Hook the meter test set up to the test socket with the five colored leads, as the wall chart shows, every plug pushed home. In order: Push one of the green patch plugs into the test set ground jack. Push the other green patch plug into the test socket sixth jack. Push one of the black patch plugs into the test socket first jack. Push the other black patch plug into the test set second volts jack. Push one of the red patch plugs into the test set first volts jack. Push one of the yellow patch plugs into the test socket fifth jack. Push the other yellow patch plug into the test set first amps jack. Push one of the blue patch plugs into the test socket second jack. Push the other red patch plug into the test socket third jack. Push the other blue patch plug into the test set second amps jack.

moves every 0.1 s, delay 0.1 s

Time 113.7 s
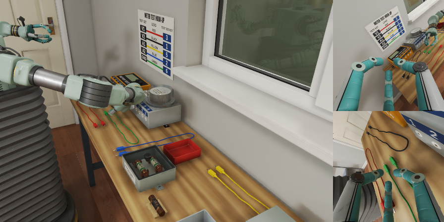C527 R436647546448559562538581455026t500479647i519510647m481510647e443585449 L338573622599514501501500400028t500522647i519489646m481489646e221602610

R496502512
R493505524500499500500
R490510533
R489513533500498500500
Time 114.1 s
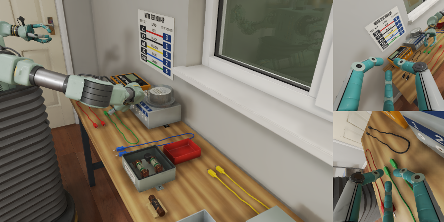C527 R435647550447559561538581455026t500479647i519510647m481510647e443586451 L338573622599514501501500400028t500522647i519489646m481489646e221602611

R490515525
R491515517
R494514510
R496512505
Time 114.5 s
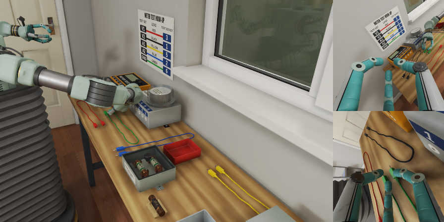C527 R432652557446559560539581456026t500479647i519510647m481510647e444590459 L338573622599514501501500400028t500522647i519489646m481489646e221602611

R498510503
R499507501
Rm500501500
hold
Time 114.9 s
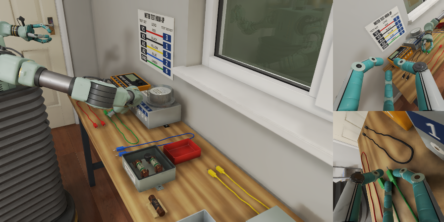C527 R431655558446559561539581456026t500479647i518509646m481509647e444592461 L338573622599514501501500400028t500522647i519489646m481489646e221602611

Ri501502500
Rm500503500
Ri501503500
Ri501503501m500504500
